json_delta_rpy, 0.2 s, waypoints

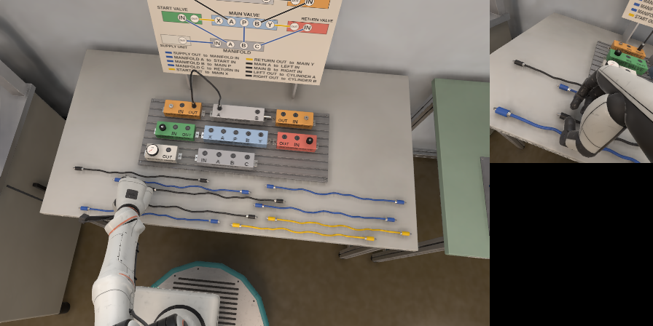R 457 255 19, -5 36 -93, 100 -2 -6, 7, tips 24 46 154, 25 88 156, 9 62 105, -14 57 93, -30 55 84. Base. Camera 220 -192 1230, 32 3 -95, 10 -100 0

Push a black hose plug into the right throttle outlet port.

{"arm": {"position": {"x": 0.3, "y": 1.8, "z": -8.4}, "rotation": {"roll": -0.3, "pitch": -0.7, "yaw": 0.0}, "thumb": {"thumb_x": 0.0, "thumb_y": 0.1, "thumb_z": 0.0}, "index": {"index_x": -0.4, "index_y": 0.0, "index_z": 0.1}, "middle": {"middle_x": -0.4, "middle_y": -0.3, "middle_z": 0.0}, "ring": {"ring_x": -0.1, "ring_y": 0.1, "ring_z": 0.1}, "little": {"little_x": 0.4, "little_y": -0.1, "little_z": -0.1}}, "base": {"forward": 0.1, "left": 0.1, "turn_left": 0.0}}
